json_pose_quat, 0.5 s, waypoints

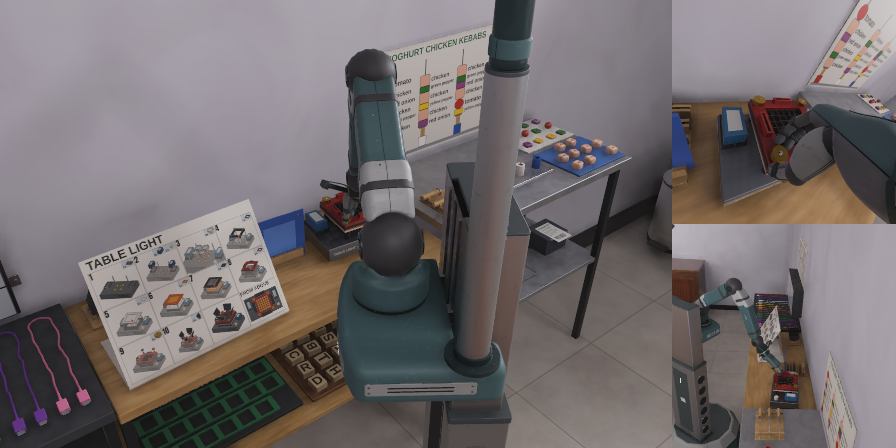R 137 -564 119, 27 -8 -96, -26 -96 1, 29, tips 12 25 124, 24 68 125, 6 70 124. Base. Camera 134 894 1033, 2 -84 -54, -100 0 -3
{"arm": {"position": [0.137, -0.564, 0.119], "rotation": [0.021, 0.981, -0.132, 0.140], "gripper": 0.029, "thumb": [0.012, 0.025, 0.124], "index": [0.024, 0.068, 0.125], "middle": [0.006, 0.070, 0.124]}, "base": [0.000, 0.000, 0.000]}

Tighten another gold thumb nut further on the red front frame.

{"arm": {"position": [0.140, -0.568, 0.128], "rotation": [0.023, 0.984, -0.119, 0.131], "gripper": 0.035, "thumb": [0.014, 0.023, 0.125], "index": [0.024, 0.070, 0.125], "middle": [0.006, 0.076, 0.125]}}
